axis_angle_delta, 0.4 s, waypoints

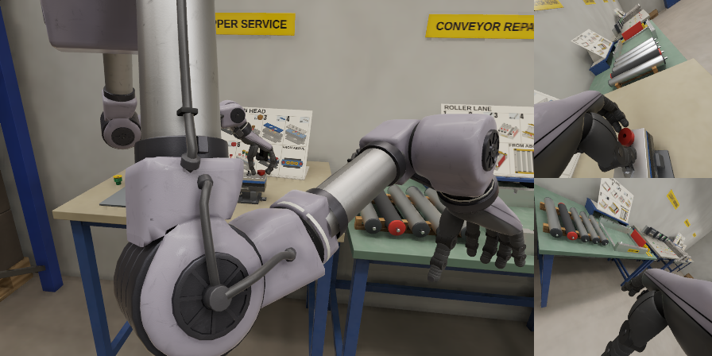R 400 -340 166, 0 0 -100, 100 0 0, 96, tips 15 -12 123, 26 105 124, 5 106 125, -16 106 122, -40 102 103. L 434 349 106, 0 -1 -100, -98 19 0, 35, tips 15 -22 124, 23 -71 125, 5 -72 125, -11 -40 66, -27 -38 59. Base. Camera -66 -555 444, 47 82 -33, 87 -49 2

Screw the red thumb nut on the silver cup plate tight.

right position: 0.0 0.0 0.0; thumb: 0.0 0.0 0.0; index: 0.0 0.0 0.0; middle: 0.0 0.0 0.0; ring: 0.0 0.0 0.0; little: 0.0 0.0 0.0
left position: 0.1 -0.1 0.0; rotation: 0.00 0.00 1.00 51.6; gripper: 3.5; thumb: 0.0 0.1 0.0; index: 0.0 -0.1 0.0; middle: 0.0 0.0 0.0; ring: 0.0 0.0 -0.1; little: 0.0 0.0 -0.1
base: 0.0 0.0 0.0
